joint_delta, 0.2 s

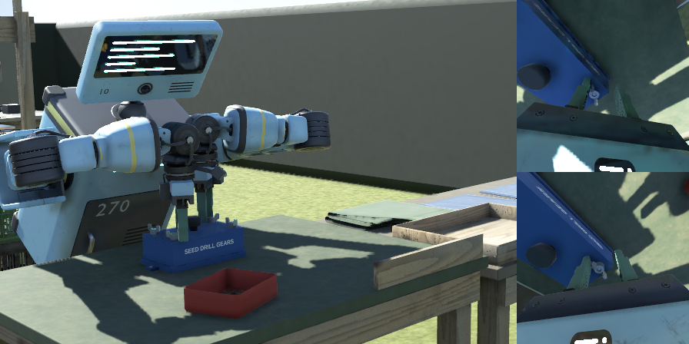R joints 134 28 -88 112 102 -93 26, 436 -77 85, -1 0 -100, 86 -52 -1, 44. L joints 132 27 -81 133 104 -95 -35, 322 77 85, 1 1 -100, -60 80 0, 44. Torso joints 320. Base. Camera 1896 -1136 490, -74 65 -15, 66 75 -2

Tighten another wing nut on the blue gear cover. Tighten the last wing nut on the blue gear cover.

R508514496528506508514499 L494507499482494495475499 B500500500
